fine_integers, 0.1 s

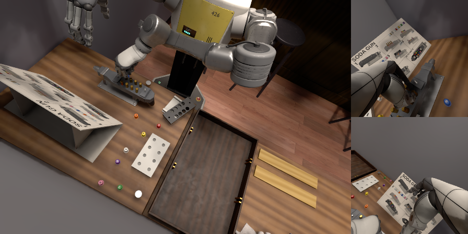R 514 -258 374, 0 0 -100, 100 0 0, 104, tips 9 -10 133, 25 112 135, 7 113 135, -11 113 131. L 454 -214 127, 1 -3 -100, -81 59 -3, 5, tips 16 -36 133, 17 -66 135, 7 -48 68, -11 -46 61. Base. Camera 882 40 766, -46 1 -89, -34 92 19
51412,-25773,37444,-22189,-22202,17,10370,876,-998,13307,2491,11225,13492,654,11268,13534,-1140,11309,13135,45405,-21419,12666,14291,-27963,468,488,1624,-3588,13305,1683,-6566,13485,732,-4826,6802,-1067,-4609,6085,0,0,0

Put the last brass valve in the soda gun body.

51409,-25809,37410,-22198,-22204,19,10370,876,-993,13308,2491,11221,13493,654,11266,13535,-1140,11305,13136,45451,-21472,13434,14298,-27967,462,1033,1538,-3146,13387,1616,-6939,13459,732,-4726,7456,-1065,-4488,6714,18,-3,-1
